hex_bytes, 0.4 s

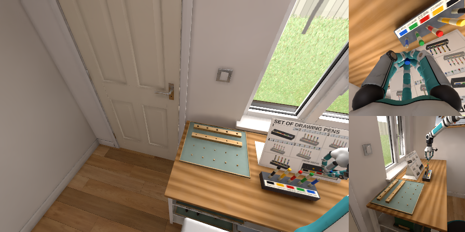R 706 646 323, 0 100 0, 14 0 99, 9, tips 0 -11 147, 12 -4 147, 8 11 147, -8 11 147, -11 -4 147. Base. Camera 845, 0 68 73, 100 0 0

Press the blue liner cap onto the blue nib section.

7F57FF9AB800800800FFF8008397D77C281A7C97D47C57D28277CD7D383F8137DA800800800
